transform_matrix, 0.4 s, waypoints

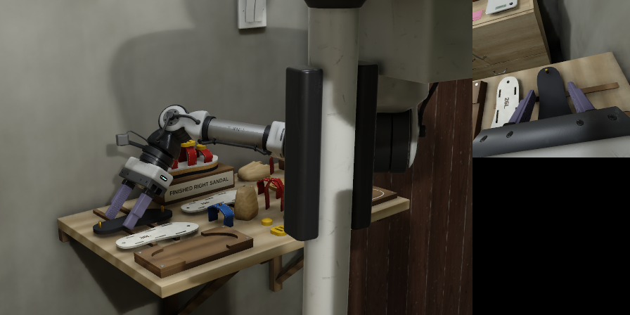R 800 180 864, -14 65 -75, 98 22 0, 63. Base. Camera -418 518 1328, 86 -43 -27, -45 -89 -3
matrix: -0.164 0.976 -0.143 0.800 0.732 0.218 0.646 0.180 0.662 0.002 -0.750 0.864; gripper: 0.063
base: 0.000 0.000 0.000

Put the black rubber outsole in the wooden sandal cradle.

matrix: -0.160 0.978 -0.137 0.800 0.742 0.211 0.637 0.180 0.651 0.001 -0.759 0.864; gripper: 0.034
